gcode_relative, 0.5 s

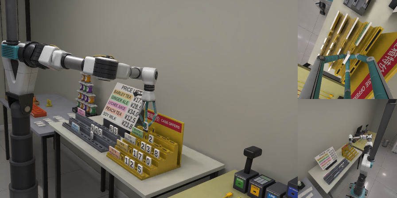R 428 -575 220, -1 1 -100, 97 -26 -1, 4, tips 0 -12 199, 6 4 198, -5 4 199. Base. Camera -898 -1525 774, 79 56 -24, 59 -80 6

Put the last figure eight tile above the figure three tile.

G91 G1 X3.5 Y-54.9 Z-44.2 A0.0 B0.4 C0.4 S0.0
M100 (index) 2.0 -1.0 0.1
M100 (middle) -1.2 -1.2 0.1
